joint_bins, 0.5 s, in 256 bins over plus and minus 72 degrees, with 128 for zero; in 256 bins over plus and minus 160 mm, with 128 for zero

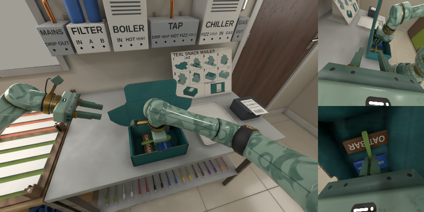R joints 61 22 -63 101 92 -127 19, 490 -88 821, 14 -1 -99, 99 0 14, 7. L joints 72 44 -59 84 -77 77 -86, 555 118 983, -2 -89 -45, -100 0 4, 44. Torso joints 273. Base. Head -14 42. Camera 174 -20 1315, 72 -18 -67, -24 -97 0

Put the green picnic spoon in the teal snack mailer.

126 127 128 126 125 130 126 11 128 128 128 128 128 128 128 101 128 128 128 128 128 128
